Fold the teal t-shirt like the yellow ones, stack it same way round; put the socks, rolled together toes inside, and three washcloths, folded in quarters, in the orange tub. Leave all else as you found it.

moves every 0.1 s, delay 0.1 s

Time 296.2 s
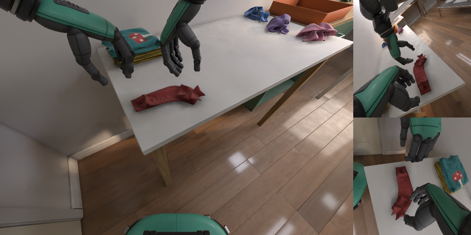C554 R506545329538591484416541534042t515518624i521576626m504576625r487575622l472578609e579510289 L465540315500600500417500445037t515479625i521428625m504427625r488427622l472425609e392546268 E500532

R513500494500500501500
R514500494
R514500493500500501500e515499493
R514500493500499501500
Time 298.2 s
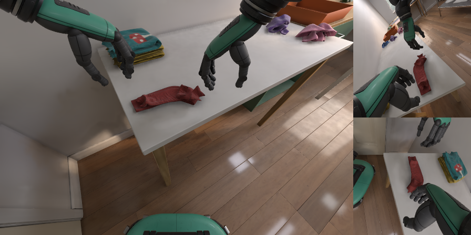C553 R530549319531594488412533533050t515514624i521579626m504579625r487580622l472582609e605516275 L465540316500600500417500445037t515479625i521428625m504427625r488427622l472425609e392546268 E500532

R503518499501500502500e508505493
R503520499501500503500
R502519499501500503500
R502517499501500502500
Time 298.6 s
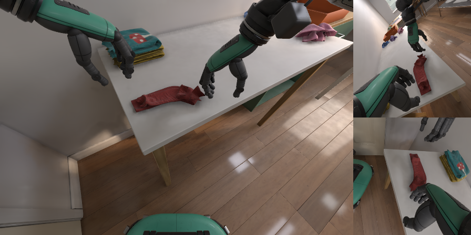C553 R532558318527596490410529534050t515514624i521579626m504579625r487580622l472582609e609519272 L465540316500600500417500445037t515479625i521428625m504427625r488427622l472425609e392546268 E500532

R501514500501500503500
R497510501502500505500
R493506502503500507500
R491502503504500509500
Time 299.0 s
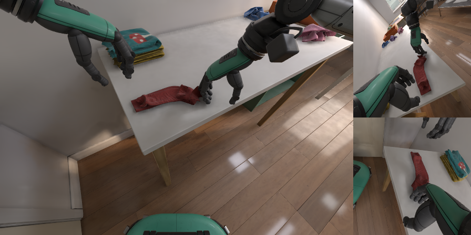C553 R531563318522597491409524534050t515514624i521579626m504579625r487580622l472582609e611523269 L465540316500600500417500445037t515479625i521428625m504427625r488427622l472425609e392546268 E500532

R490500504504500511500
R492498503504500512500
R495496502505500513500
R496495501505500514500
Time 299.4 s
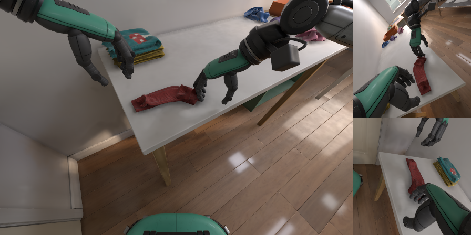C553 R527563320505600498406505535050t515514624i521579626m504579625r487580622l472582609e613526267 L465540316500600500417500445037t515479625i521428625m504427625r488427622l472425609e392546268 E500532

R496495501505500513500
R495496502504501512500
R494497502504500512500
R494499502504500511500
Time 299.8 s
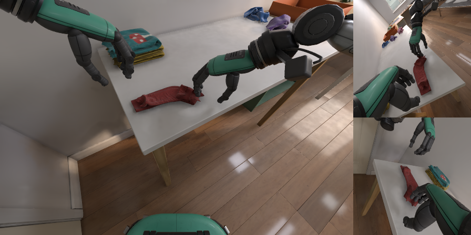C553 R524561321486599505408485535050t515514624i521579626m504579625r487580622l472582609e617529261 L465540316500600500417500445037t515479625i521428625m504427625r488427622l472425609e392546268 E500532

R494500502504500510500
R494501502504500509500e504502493
R493502502503500508500
R494503502503500507500
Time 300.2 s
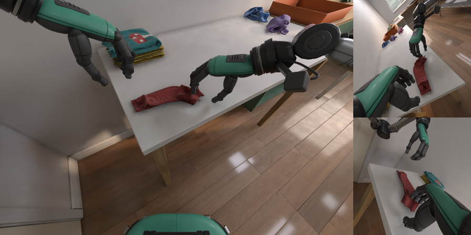C553 R520561323472595511411470534050t515514624i521579626m504579625r487580622l472582609e619531258 L465540316500600500417500445037t515479625i521428625m504427625r488427622l472425609e392546268 E500532

R495504502502500506500
R498503501501500504500
R499501500
hold
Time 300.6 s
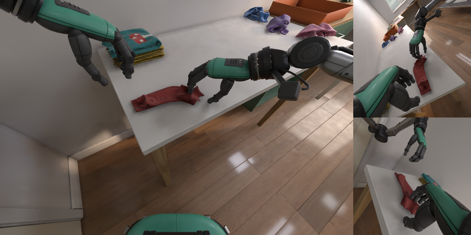C553 R519562323465593513413463533050t515514624i521579626m504579625r487580622l472582609e620533256 L465540316500600500417500445037t515479625i521428625m504427625r488427622l472425609e392546268 E500532

hold
hold
hold
R499500500501500502500t500505501i500495500m500495500r500495500l500494500
R498500500501500503500
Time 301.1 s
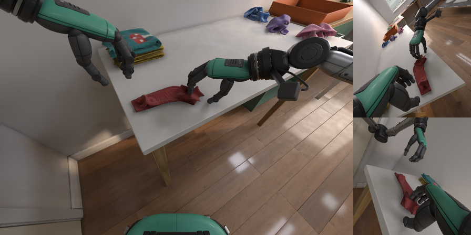C553 R518562323465593513413462533050t515514624i521579626m504579625r487580622l472582609e620533256 L465540316500600500417500445037t515479625i521428625m504427625r488427622l472425609e392546268 E500532

R499501501501500503500t500505500i500495500m500495500r500495500l500494500
R499501501502500503500t500505500i500494500m500495500r500494500l500494500
R498501501502500504500t500505500i500494500m500495500r500494500l500494500
R498501501502500504500t500504500i500494500m500495500r500494500l500494500
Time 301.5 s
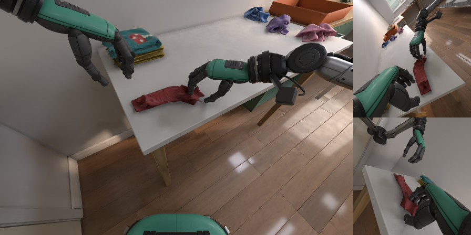C553 R517563324460591515415457532036t515521625i521572626m504572625r487572622l472573609e620534256 L465540316500600500417500445037t515479625i521428625m504427625r488427622l472425609e392546268 E500532

R498502501501500504500t500504500i500494500m500495500r500494500l500495500
R498501501501500504500t500505500i500494500m500495500r500494500l500495500
R498501501502500503500t500505500i500494500m500495500r500494500l501495500
R497502500502500503500t500505500i500494500m500495500r500494500l501495500
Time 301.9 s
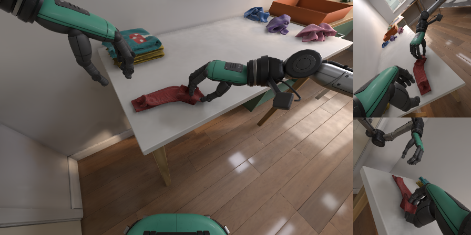C553 R516563324455588517418452531024t515526625i521564626m504566625r487565622l472567609e620535255 L465540316500600500417500445037t515479625i521428625m504427625r488427622l472425609e392546268 E500532

R497502500501500504500t500505500i500494500m500495500r500494500l500495500
R497502501501500504500t500505500i500494500m500495500r500494500l500495500
R497502501501500503500t500505500i500494500m500495500r500494500l500495500
R497502501501500503500t500505500i500493500m500495500r500494500l500495500
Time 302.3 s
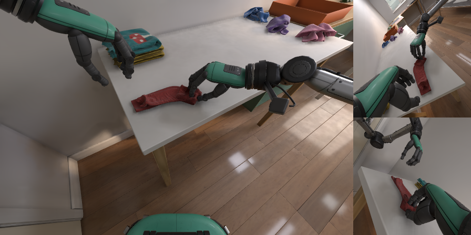C553 R515564325451585519421447530011t515533624i521557626m504560625r487558622l472560609e620537254 L465540316500600500417500445037t515479625i521428625m504427625r488427622l472425609e392546268 E500532

R497502501502500504500t500505500i500493499m500495500r500494499l500495500
R497502501502500504500t500505500i500492499m500495500r500494499l500495500
Rt500505500i500493498m500495500r500494500l500495500
Rt500506500m500495500l500495500
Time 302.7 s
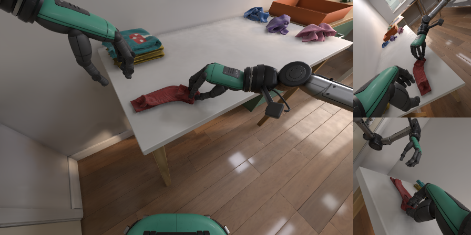C553 R514564326446582521423443529002t515537625i522553626m504555626r487550621l472554609e620539254 L465540316500600500417500445037t515479625i521428625m504427625r488427622l472425609e392546268 E500532

Rt500501500i499496499m500494500l500496500
Rt500501499m500493499
Rt501517494i498489496m500495497
Rt503530488i498482493m501493495
Rt505540480i497477489m501491493
